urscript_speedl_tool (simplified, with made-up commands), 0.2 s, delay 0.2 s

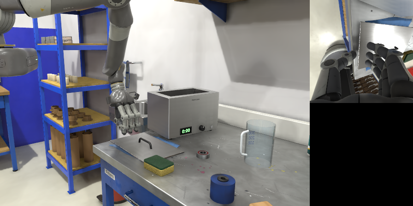R -123 354 1075, 23 93 -30, 56 -37 -74, 27, tips 0 -27 175, 30 24 178, 0 24 178, -30 24 178. Camera 1179, 0 22 98, 100 0 0

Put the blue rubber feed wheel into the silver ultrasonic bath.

speedl(in_tool([-0.002, 0.017, -0.055, 0.00, 0.00, 0.00]), a=5)
rq_move(212)
set_thumb([0.000, 0.000, 0.000])
set_index([0.000, 0.000, 0.000])
set_middle([0.000, 0.000, 0.000])
set_ring([0.000, 0.000, 0.000])
